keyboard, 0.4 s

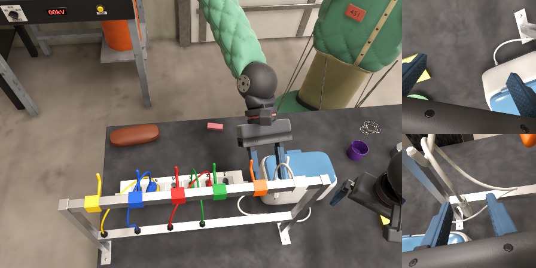R 167 625 296, 15 57 -80, -98 0 -19, 46. L 373 669 225, 0 100 0, -84 0 54, 110. Camera 836, 2 84 54, 100 -2 0

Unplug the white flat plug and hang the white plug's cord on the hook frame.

R> a11 r44 w64 z24 L> d1 r1
